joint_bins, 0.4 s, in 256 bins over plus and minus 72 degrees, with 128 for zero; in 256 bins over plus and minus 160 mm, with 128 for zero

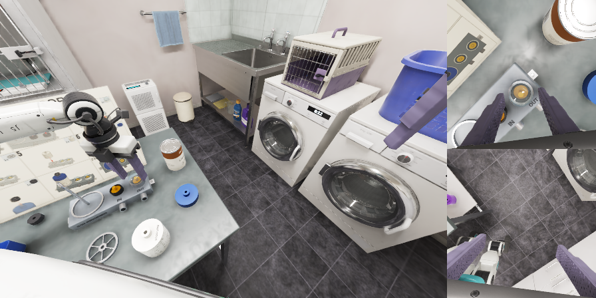R joints -18 137 33 99 -46 90 -150, 404 -308 335, 0 0 -100, 0 -100 0, 128. L joints 97 80 -103 116 -92 84 -136, 376 385 79, 0 0 -100, 14 -99 0, 61. Torso joints 400. Base. Camera 149 17 512, 69 15 -71, 21 -98 0

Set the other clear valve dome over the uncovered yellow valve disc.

128 128 128 128 128 128 128 255 133 131 136 144 134 139 180 121 128 128 128 128
